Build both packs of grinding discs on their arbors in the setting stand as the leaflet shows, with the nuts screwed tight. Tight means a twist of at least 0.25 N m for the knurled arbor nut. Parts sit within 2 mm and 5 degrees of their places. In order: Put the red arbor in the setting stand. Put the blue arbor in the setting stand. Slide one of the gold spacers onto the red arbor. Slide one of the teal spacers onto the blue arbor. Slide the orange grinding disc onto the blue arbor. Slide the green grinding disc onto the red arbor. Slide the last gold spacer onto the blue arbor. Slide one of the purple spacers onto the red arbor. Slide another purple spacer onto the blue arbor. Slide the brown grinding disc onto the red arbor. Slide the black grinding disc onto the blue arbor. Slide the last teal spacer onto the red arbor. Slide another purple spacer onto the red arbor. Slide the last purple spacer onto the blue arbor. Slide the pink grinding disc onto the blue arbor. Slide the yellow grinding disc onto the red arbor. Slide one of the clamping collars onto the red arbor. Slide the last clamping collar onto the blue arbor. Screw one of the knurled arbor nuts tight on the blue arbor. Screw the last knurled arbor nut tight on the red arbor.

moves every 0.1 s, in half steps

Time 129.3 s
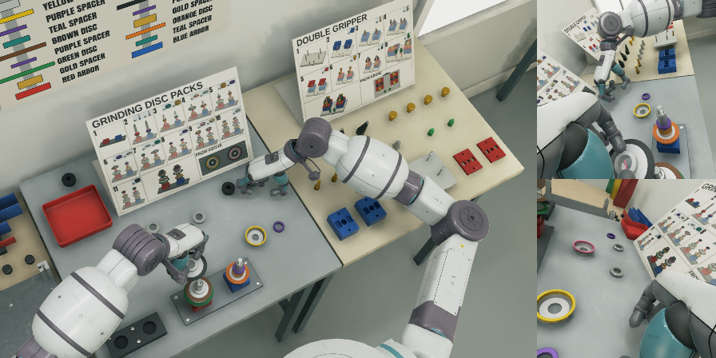C561 R538915459499598483400499500026t524526633i525590635m509555593e665881424 L495878389513598485452493413013t524465633i526420635m509444579e408843286

R500496500500500500500 L612480525499500502500e533460589
R501500498 L605494524497500500500e535466586
R500500500 L592502521497500500500e534470575
L564516514e525484552
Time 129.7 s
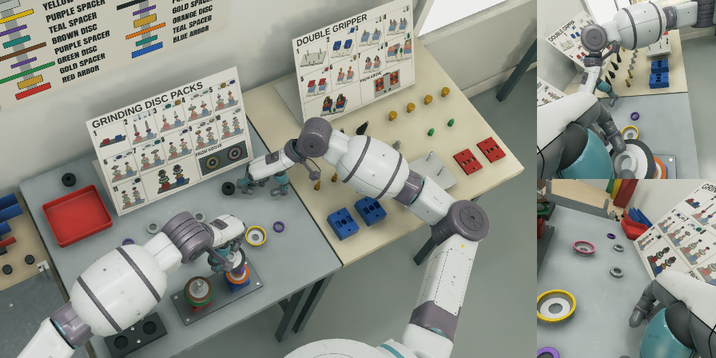C561 R538915459499598483400499500026t524526633i525590635m509555593e665881424 L514875394511598483452490413013t524465633i526420635m509444579e415835304

L533522507500500500500
L512516502
hold
hold
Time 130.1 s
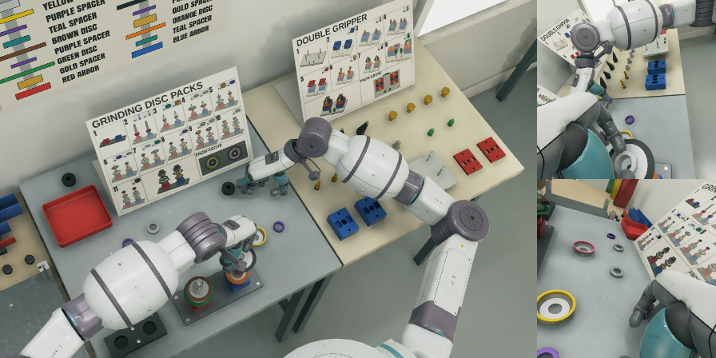C561 R538915458499598483400499500026t524526633i525590635m509555593e665881424 L521879395511598482452489413013t524465633i526420635m509444579e417835308

hold
R499492504500504500500 L500510503496500502500
R495482512500508500500 L499520504495502503500
R489480530500516500500 L499526504496502502500
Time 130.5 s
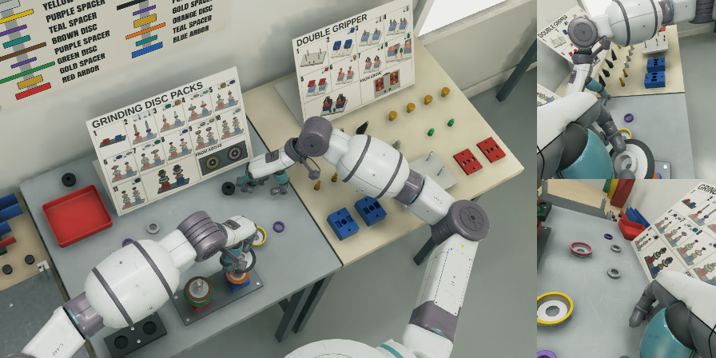C561 R538913460499598483400499502026t524526633i525590635m509555593e664880424 L521881395510598480451487414013t524465633i526420635m509444579e418835309

R480486546500524500500 L500528503
R477498553500528500500 L500528500
R478510555500526500500 L500530500
R485518537500520500500 L500532500
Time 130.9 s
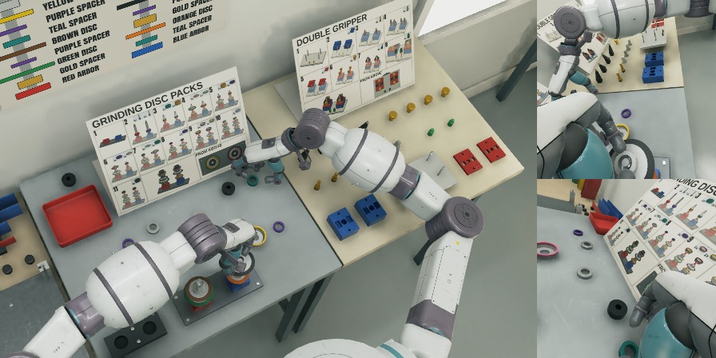C561 R534911468496598482402499518026t524526633i525590635m509555593e660880426 L521886396510597479451487414013t524465633i526420635m509444579e417838310

R492520519503512500500 L500536500e500510503
R498514506503506500500 L500532500
L500528500
L500520500
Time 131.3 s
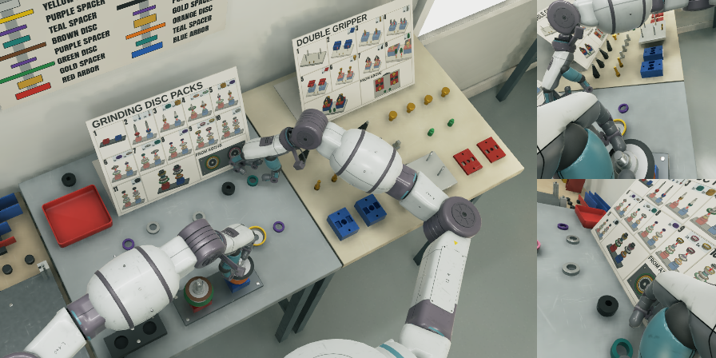C561 R532915472495598483403500526026t524526633i525590635m509555593e660881427 L521893396510597479451487414013t524465634i526420635m509444579e417841310

L500512500
hold
hold
hold
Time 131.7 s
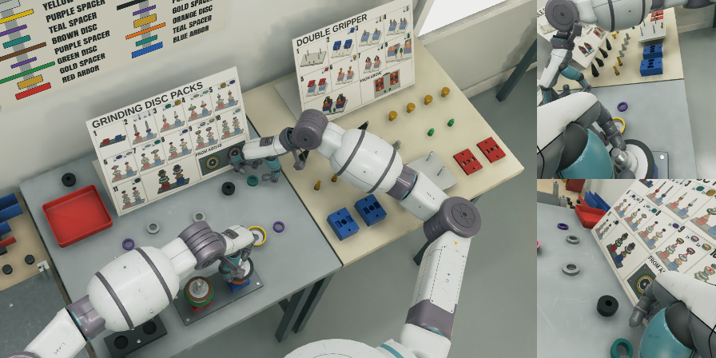C561 R532915472495598483403499526026t524526633i525590635m509555593e660881427 L521895396510597479451487414013t524465634i526420635m509444579e416842310

R499518502e505502497 Lt501493497i501507497
R499534502e505504497 Lt500501500i500501500
R502538501 Li500499500
R502532501 L500500500t500501500
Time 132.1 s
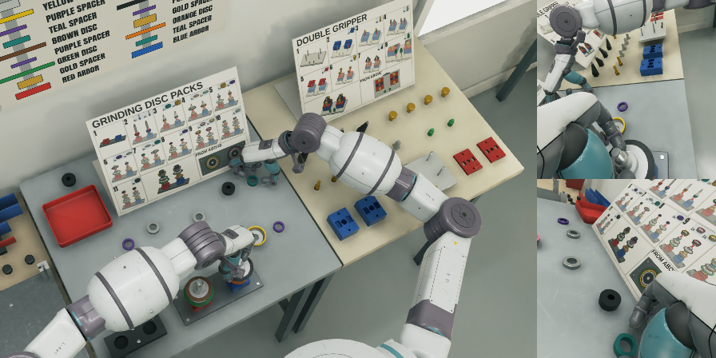C561 R532919472495598483403499525026t524526633i525590635m509555593e660882426 L521895396510597479451487414013t524466634i526420635m509444579e416842310

R500522500 L500498500499500502500t500501500i500498500
R498512499 L497494500t500502500i500498500
R500504500 L486484504500498500500t500505500i499495500m500500501
L470476509503498497500t500508502i499492500m500501506
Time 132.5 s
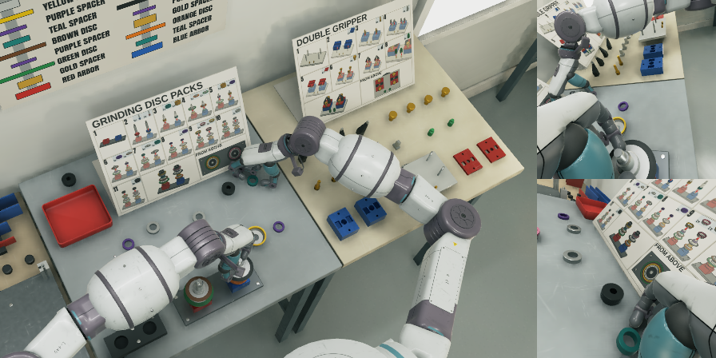C561 R532923472495598483403499525026t524526633i525590635m509555593e660883426 L521894396509597479451486414016t524468633i526417635m509444579e416841310

L443480516504498498500t500505500m500502509
L418494524504496498500m500502509e479516457
L403508529504496498500m500500507e478520454
L399516531505496497500m500500505e478528454
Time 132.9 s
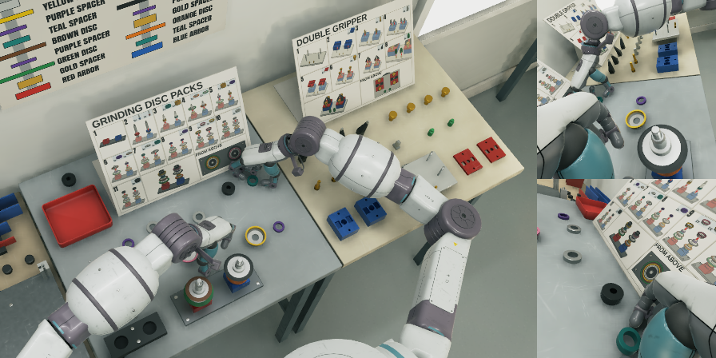C561 R532923472495598483403499525026t524526633i525590635m509555593e660883426 L508891400511598482453489412025t524473634i525410635m509446589e412844302

L398522533e481532461
L398524533504496498500
L399526531504496498500
L401530530504496498500
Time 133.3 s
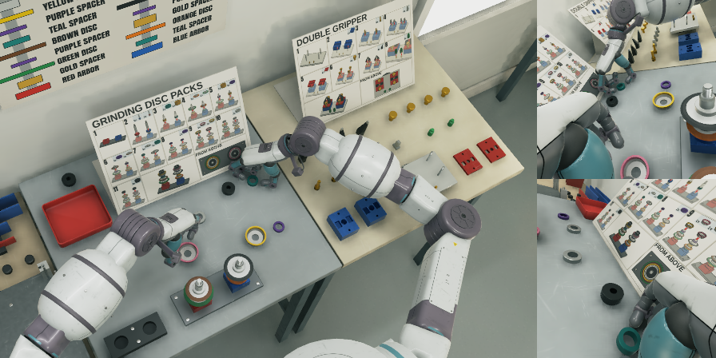C561 R532923472495598483403499525026t524526633i525590635m509555593e660883426 L487896406514598485455493411025t524473634i525410635m509446593e409851294

L401532530e491524477
L402536531506498499500
R500502500i500501500 L405538531506496499500
Ri500501501 L408546528504496498500
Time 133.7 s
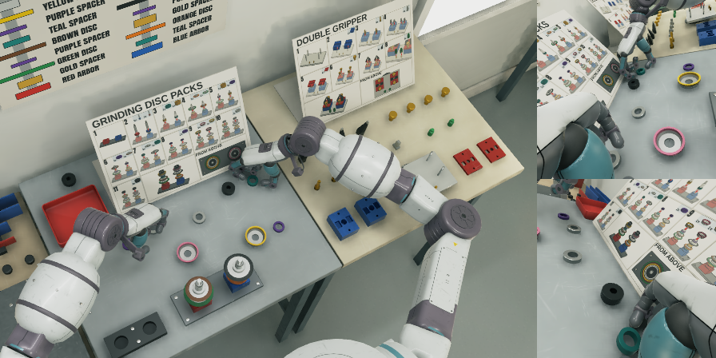C561 R532923472495598483403499525026t524526633i525590635m509555593e660883426 L466903412515598489457496410025t524473634i525410635m509446593e407858290

L417546525504496498500
L434546521e498522496
L459540513504498501500e498514493
L479532506
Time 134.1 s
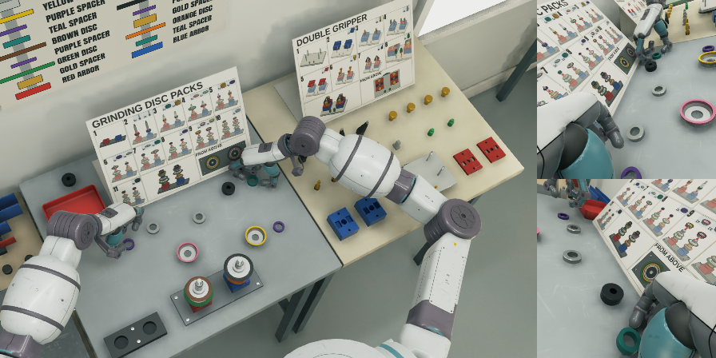C561 R532923472495598483403499526026t524526633i525589635m509555593e660883426 L450913417517598492459499409025t524473634i525410635m509446593e407863289

Ri500502501 L493520502502498501500
hold
hold
Ri499502500
Rt500502500i500499500
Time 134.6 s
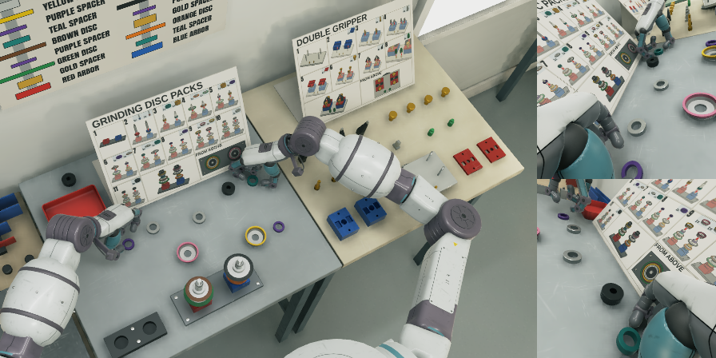C561 R532923472495598483403499526026t524526633i525590635m509555593e660883426 L449915417517598492460500409025t524473634i525410635m509446593e407864289

R498502499500498500500t500505500i500495500
hold
R501502498t500504500i501495500
Ri501495500
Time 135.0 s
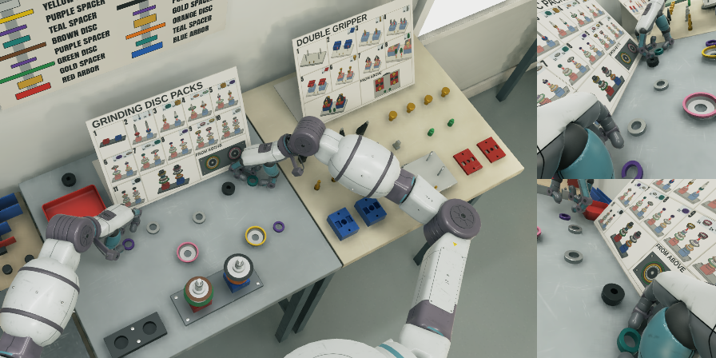C561 R532923472495598483403499525020t524530633i525586635m509555593e660883426 L449915417517598492460500409025t524473634i525410635m509446593e407864289

hold
Rt500502500i500496500
Rt500499500i500499500
Rt500504499i500496498m500500497
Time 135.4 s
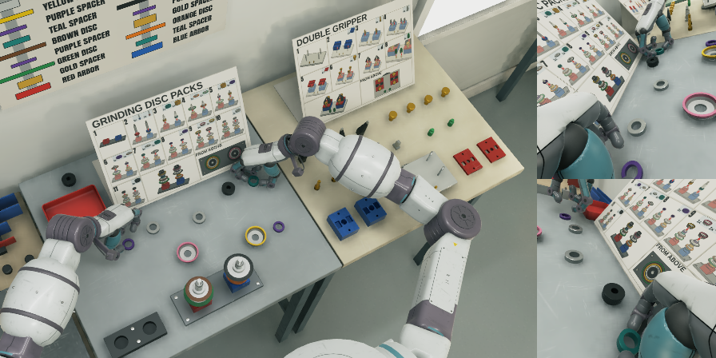C561 R532923472495598483403499525016t524532633i526581635m509555593e661883426 L449915417517598492460500409025t524473634i525410635m509446593e407864289

Rt500508498i501492497m500499496
Rt501509497i502491496
R500498500t501510497i502489496m500500496
R498492499500502500500t501510497m500500496
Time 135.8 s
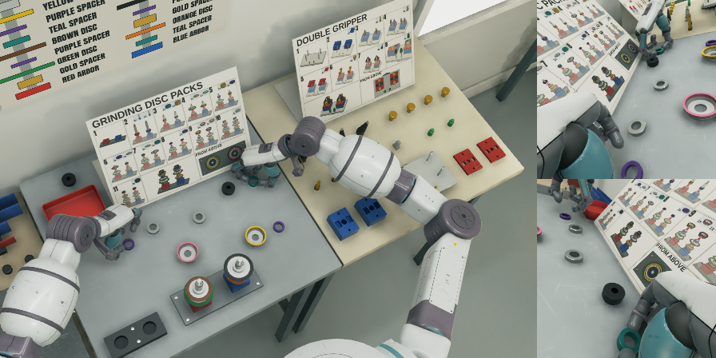C561 R532923472495598483403499525013t525534632i526580634m509554588e661883426 L449915417517598492460500409025t524473634i525410635m509446593e407864289

R497480495t500506499i501492498m500500496
R493466484500500500500t500503499i501495499m500500496
R485452462500498500500m500500496
R477444440m500500496
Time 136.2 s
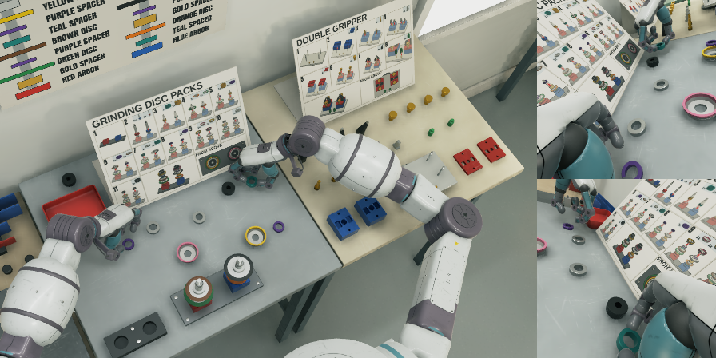C561 R531917468495598483403499525013t525534633i526581636m509554583e660882426 L449915417517598492460500409025t524473634i525410635m509446593e407864289

R471442422498496499500m500500497e496474505
R467442414t500504498i501493497m500501498
R466442410t500506498i501492497m500502498
R464448408498498499500t500507497i501491496
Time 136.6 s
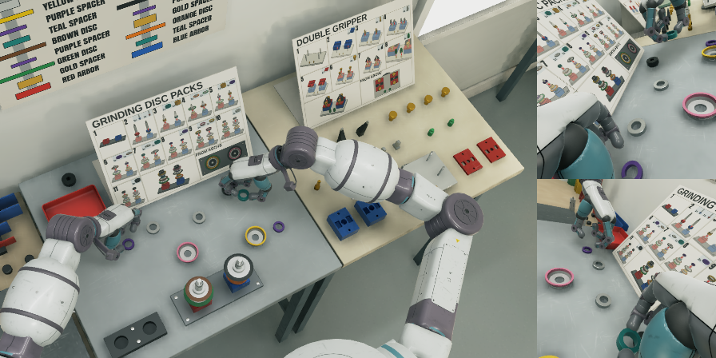C561 R525905451496598483403500523014t525534633i526581635m509555579e659877427 L449915417517598492460500409025t524473634i525410635m509446593e407864289

R464448406498496499500t500508497i501490496
R462450404t500509497i501489496e471474513
R462452404i502489495
R462454404498498499500
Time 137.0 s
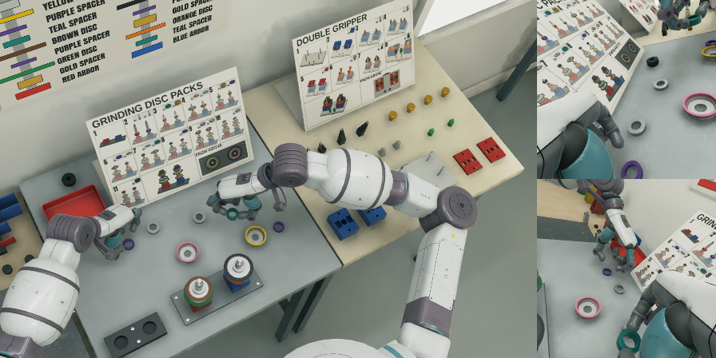C561 R516893428497598483402500522014t525534633i526580635m509556579e654872429 L449915417517598492460500409025t524473634i525410635m509446593e407864289

R463456403498496499500
R463456403e455474514
R462458401498496499500e449468515
R462458401
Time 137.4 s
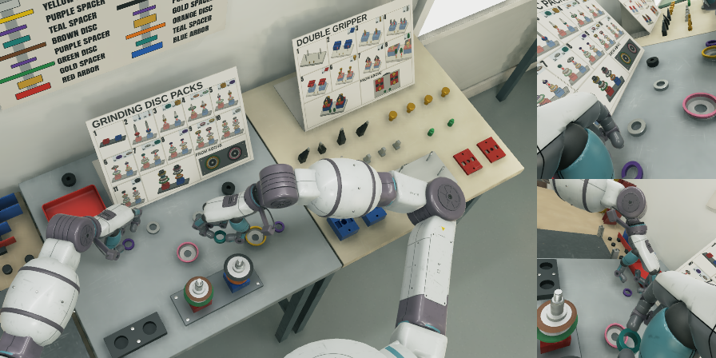C561 R509885411498598482402501520014t525534633i526580635m509556579e644867433 L449915417517598492460500409025t524473634i525410635m509446593e407864289

R462464401
R462468401500498500500
R465476407498496499500
R469486418498496499500e438474506
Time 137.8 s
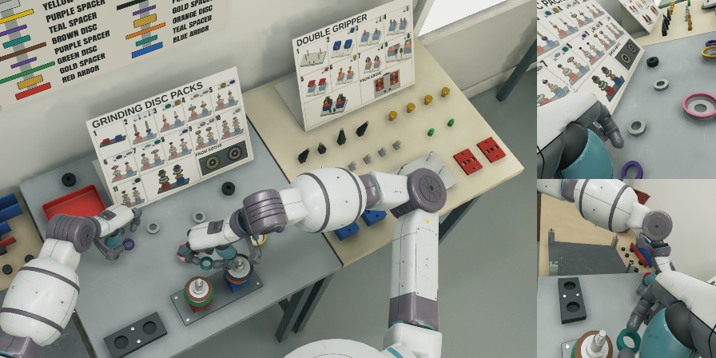C561 R501878388499598482402502518014t525534633i526580635m509556579e630861435 L449915417517598492460500409025t524473634i525410635m509446593e407864289

R477500443
R487512466 L500500500
R496514486
Rt500506498i501492497
